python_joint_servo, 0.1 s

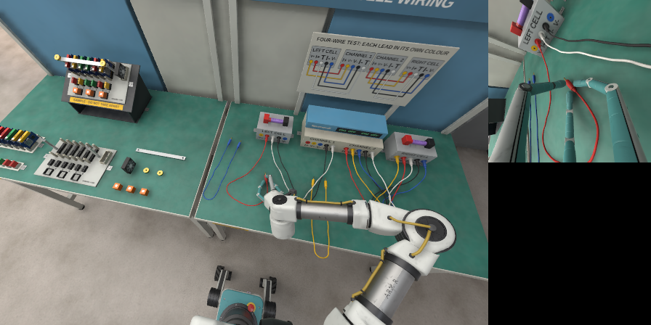R joints 119 36 -113 129 -146 66 96, 625 -18 20, 77 24 -59, -56 -17 -81, 19, tips 0 -16 200, 14 8 199, -14 8 199. Torso joints 190. Base. Camera 231 7 889, 47 10 -88, 20 -98 0
arm.servo_j([2.081, 0.623, -1.974, 2.259, -2.541, 1.158, 1.678])
arm.gripper.move(0.019)
arm.move_thumb(0.000, -0.016, 0.200)
arm.move_index(0.014, 0.008, 0.199)
arm.move_middle(-0.014, 0.008, 0.199)
torso.move(0.190)
base.move(0.000, 0.000, 0.000)

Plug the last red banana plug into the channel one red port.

arm.servo_j([2.066, 0.610, -1.989, 2.241, -2.566, 1.147, 1.691])
arm.move_thumb(0.000, -0.015, 0.199)
arm.move_index(0.013, 0.008, 0.199)
